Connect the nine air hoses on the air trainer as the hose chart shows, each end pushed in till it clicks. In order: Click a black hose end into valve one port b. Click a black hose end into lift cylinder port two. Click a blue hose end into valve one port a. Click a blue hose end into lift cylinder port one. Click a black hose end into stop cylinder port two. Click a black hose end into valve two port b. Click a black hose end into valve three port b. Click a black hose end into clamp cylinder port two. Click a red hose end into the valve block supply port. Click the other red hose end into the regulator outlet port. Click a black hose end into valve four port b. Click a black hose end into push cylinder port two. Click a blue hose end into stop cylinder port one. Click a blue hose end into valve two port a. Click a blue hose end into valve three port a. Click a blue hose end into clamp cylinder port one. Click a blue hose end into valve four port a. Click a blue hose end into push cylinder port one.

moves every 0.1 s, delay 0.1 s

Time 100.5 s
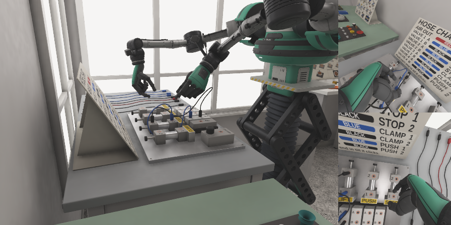C518 R479557506572567483434574510014t515526624i515567626m506544575r490540566l479539560e532503559 L509547466437570534513465593014t515474624i515433625m507457574r490460566l479461559e574479402

L488486520527500489500
L490488528525503490500
L494490537522507491500
L501494544516511492500
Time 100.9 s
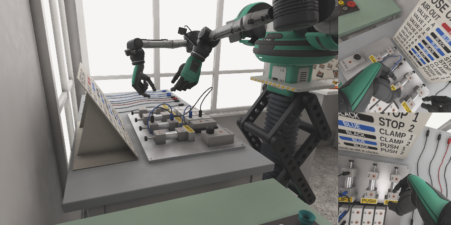C518 R479557506572567483434574510014t515526624i515567626m506544575r490540566l479539560e532503559 L506541479448561560508434575014t515474624i515433625m507457574r490460566l479461559e576482400

L508498548508514493500
L514500546499516495500
L516501539493516497500
L515501528490514498500
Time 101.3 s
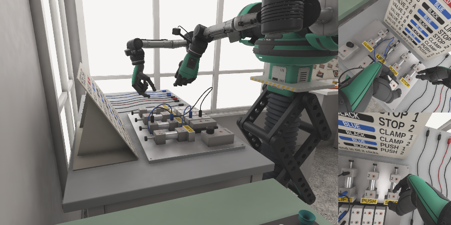C518 R479558507572567483434574510014t515526624i515567626m506544575r490540566l479539560e532503559 L511541497467563570518431570014t515474624i515433625m507457574r490460566l479461559e571483409

L510501516491511499500
L505500507494507499500
hold
hold
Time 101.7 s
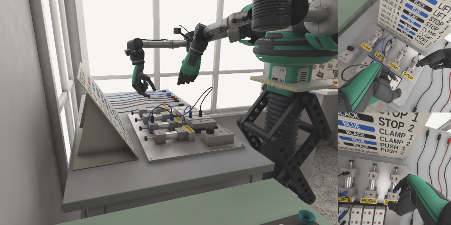C518 R479557507572567483434574510014t515526624i515567626m506544575r490540566l479539560e532503559 L514542502476570567525437574014t515474624i515433625m507457574r490460566l479461559e568481414

hold
hold
B501495503
B502485509
B504473516
